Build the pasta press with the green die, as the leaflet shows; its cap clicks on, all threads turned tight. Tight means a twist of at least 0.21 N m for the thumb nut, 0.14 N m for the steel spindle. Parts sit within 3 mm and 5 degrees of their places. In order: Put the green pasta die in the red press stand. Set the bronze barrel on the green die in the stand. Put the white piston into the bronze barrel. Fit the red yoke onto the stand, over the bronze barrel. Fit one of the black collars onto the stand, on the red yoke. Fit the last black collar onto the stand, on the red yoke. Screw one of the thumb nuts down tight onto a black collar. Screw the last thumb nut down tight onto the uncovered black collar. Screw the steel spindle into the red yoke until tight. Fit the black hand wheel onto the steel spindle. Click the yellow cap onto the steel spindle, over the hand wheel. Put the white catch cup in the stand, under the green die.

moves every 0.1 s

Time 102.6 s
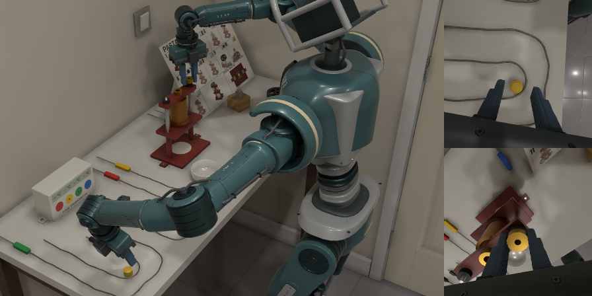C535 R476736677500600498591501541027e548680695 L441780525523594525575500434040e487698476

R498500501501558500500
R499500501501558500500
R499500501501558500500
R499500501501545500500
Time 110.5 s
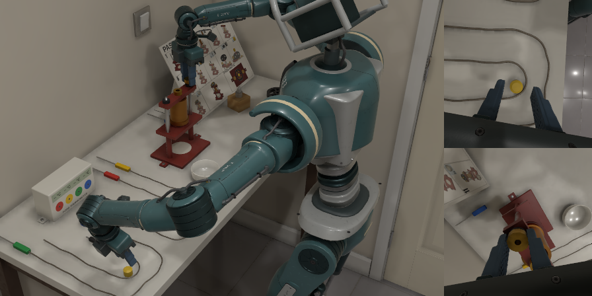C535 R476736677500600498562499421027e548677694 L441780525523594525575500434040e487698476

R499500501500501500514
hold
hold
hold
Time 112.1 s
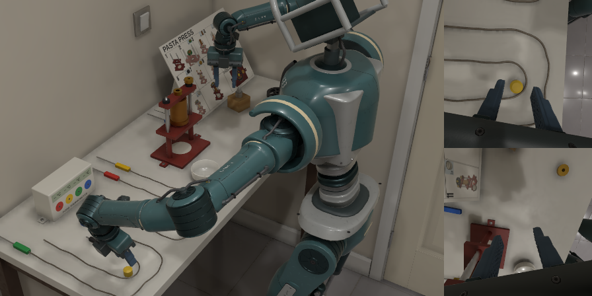C535 R508748688501600499599499490045e578683709 L441780525523594525575500434040e487698476

R538537513500469500500
R538537513500469500500
R539537514500469499500
R539536514500469499500
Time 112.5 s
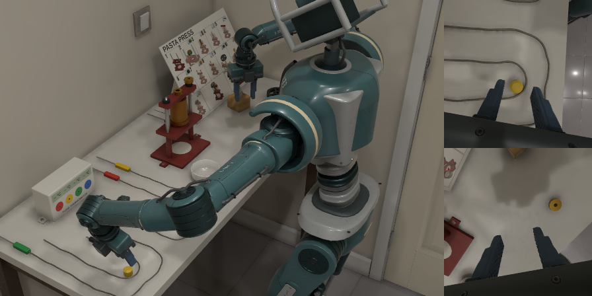C535 R522761693500600500596500529045e594691712 L441780525523594525575500434040e487698476

R538536513500469500500e535512499
R536535513500470500500e532509497
R534533512500472500500e528508496
R527526509500478500500
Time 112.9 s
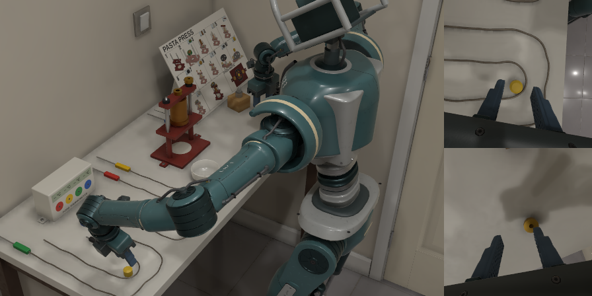C535 R539778699500600500571500570045e608695711 L441780525523594525575500434040e487698476

R519517506500484500500
R510509504500492499500
hold
R499500500500500500500
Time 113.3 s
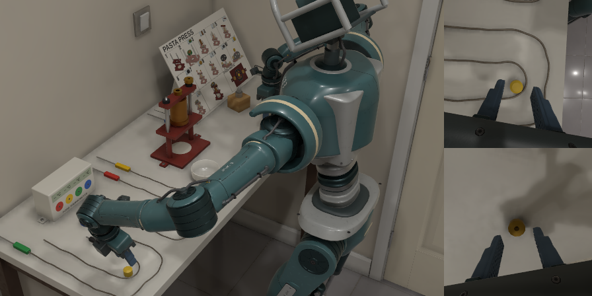C535 R545783701500600500560500580045e612697710 L441780525523594525575500434040e487698476

hold
R499501500500501500500
R499511500500508500500
R498521499500515500500
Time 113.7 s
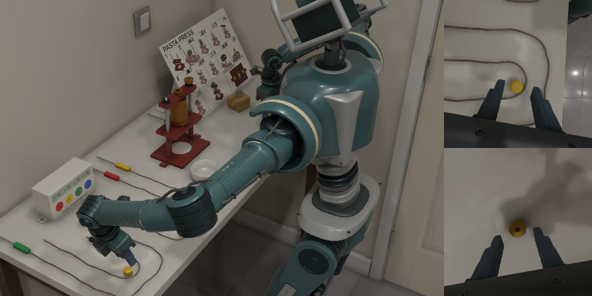C535 R544784701500600500563500577045e611697710 L441780525523594525575500434040e487698476

R499525499500512500500
R499523499500506500472
R500514500
R500505500
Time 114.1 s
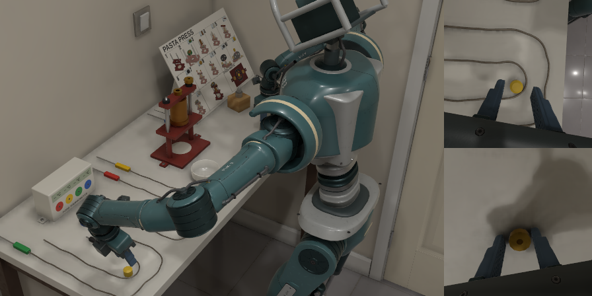C535 R544793700500600500572500569039e607700711 L441780525523594525575500434040e487698476

hold
hold
hold
R500498500
R500488500
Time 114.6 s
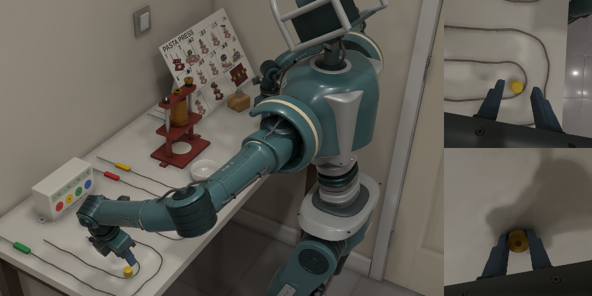C535 R544793700500600500572500569027e607700711 L441780525523594525575500434040e487698476

R499477500500499500500
R493467496500493500500
R484461491500485500500
R474462485500476500500e481487502
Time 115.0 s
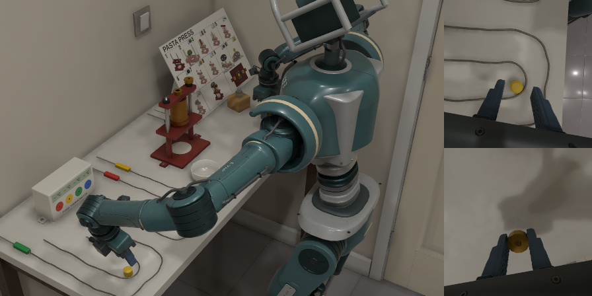C535 R542783699500600500567500574027e609697711 L441780525523594525575500434040e487698476

R468467481500469499500e470485504
R464469479500466499500e464486503
R463470479500466500500e464487501
R464470479500467500500e465486499
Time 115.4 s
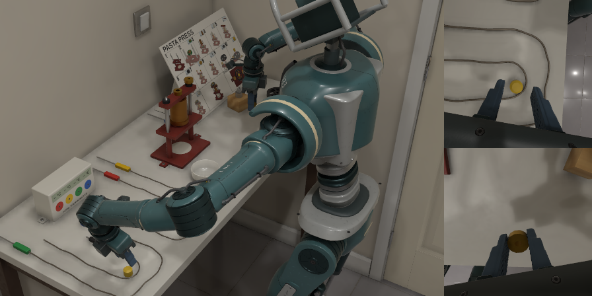C535 R528769691500600500528500596027e594691712 L441780525523594525575500434040e487698476

R464470479500467500500e462485496
R464470479500467500500
R464470478500466500500
R464470478500466500500
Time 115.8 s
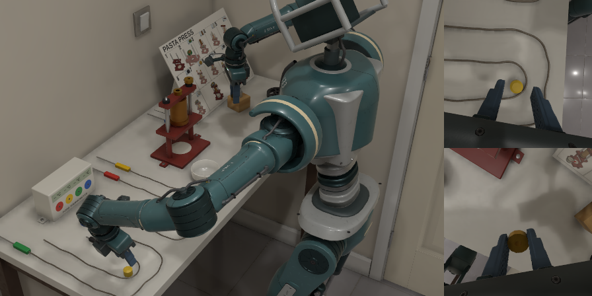C535 R511755682500600500474500597027e579685710 L441780525523594525575500434040e487698476

R464470479500467500500
R464470479500467500500
R464471478500467500500
R464471478500466500500
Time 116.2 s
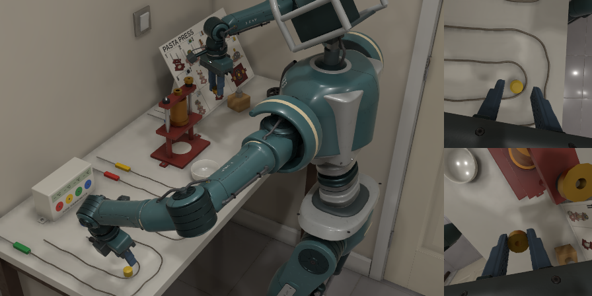C535 R496742673499600500432499574027e564680704 L441780525523594525575500434040e487698476

R463472478500466500500
R462476478500466500500e464489475
R460480476499467500500
R458485475500466500500
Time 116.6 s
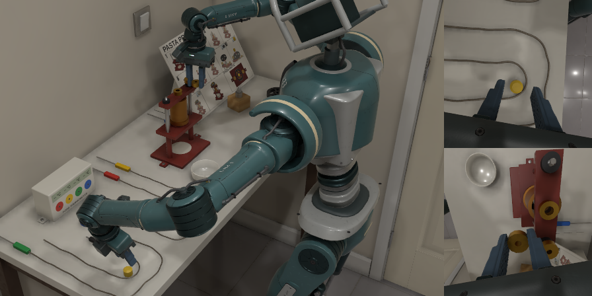C535 R480731663499600499405499533027e548676693 L441780525523594525575500434040e487698476

R458490474500467500500
R459493475500468500500
R462496478500471500500
R474505485500479500500
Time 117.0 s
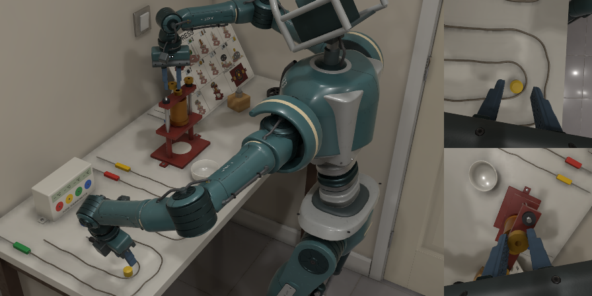C535 R464728654500600499400500492027e533678678 L441780525523594525575500434040e487698476

R487512493500489500500
R495511499
hold
hold
